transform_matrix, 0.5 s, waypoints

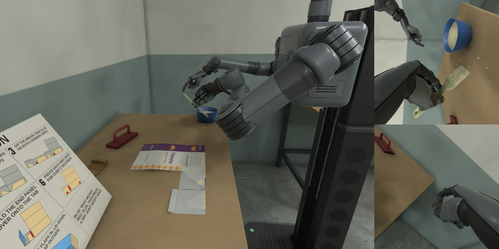R 514 -515 131, 18 2 -98, 97 16 18, 0, tips 35 77 95, 30 110 121, 6 40 65, -13 37 59. L 458 -166 145, 72 19 -67, -29 96 -3, 8, tips 16 -34 124, 25 -59 124, 6 -57 124, -14 -43 56. Base. Camera 358 841 440, 13 -92 -37, -99 -14 -1
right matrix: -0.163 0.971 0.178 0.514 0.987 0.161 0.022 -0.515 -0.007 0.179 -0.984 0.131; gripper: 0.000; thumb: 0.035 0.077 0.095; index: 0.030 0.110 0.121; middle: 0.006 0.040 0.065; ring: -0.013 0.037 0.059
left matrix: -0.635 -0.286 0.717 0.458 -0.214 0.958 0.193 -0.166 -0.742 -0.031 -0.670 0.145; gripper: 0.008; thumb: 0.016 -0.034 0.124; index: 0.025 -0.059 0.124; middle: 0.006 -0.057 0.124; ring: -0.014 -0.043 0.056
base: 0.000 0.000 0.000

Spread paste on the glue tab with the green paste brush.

right matrix: -0.162 0.971 0.178 0.515 0.987 0.161 0.022 -0.514 -0.007 0.179 -0.984 0.131; index: 0.029 0.110 0.121; ring: -0.013 0.037 0.060
left matrix: -0.538 -0.604 0.589 0.447 -0.434 0.797 0.420 -0.039 -0.723 -0.030 -0.690 0.139; gripper: 0.000; thumb: 0.018 -0.053 0.117; index: 0.024 -0.050 0.121; middle: 0.006 -0.045 0.118; ring: -0.013 -0.043 0.056
